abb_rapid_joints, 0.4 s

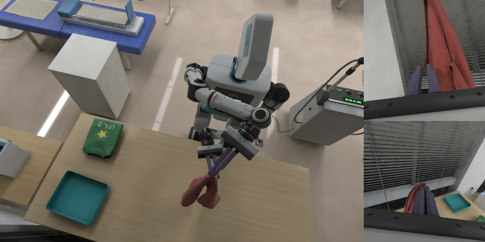R joints 127 -9 -87 51 -131 101 73, 632 -42 1374, 82 -45 -34, -48 -88 0, 3. L joints 30 -12 -56 91 -81 -80 -119, 568 2 1102, 90 35 26, 38 -92 -7, 14. Torso joints 347. Base. Camera 827 -117 2100, -44 -10 -89, -27 96 2
T_ROB_R: MoveAbsJ [126.7,-8.6,-87.0,51.4,-131.3,101.4,73.4], vmax, fine, tool0;
T_ROB_R: g_MoveTo 3.0;
T_ROB_L: MoveAbsJ [30.5,-12.1,-56.5,90.7,-81.0,-80.0,-118.6], vmax, fine, tool0;
T_ROB_L: g_MoveTo 14.4;
Set_torso [347.2];
Set_base [0.0,0.0,0.0];

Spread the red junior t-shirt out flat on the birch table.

T_ROB_R: MoveAbsJ [126.7,-8.7,-87.0,51.3,-131.3,101.4,73.4], vmax, fine, tool0;
T_ROB_R: g_MoveTo 5.2;
T_ROB_L: MoveAbsJ [29.2,-7.9,-56.3,95.9,-78.2,-76.5,-119.6], vmax, fine, tool0;
T_ROB_L: g_MoveTo 20.4;
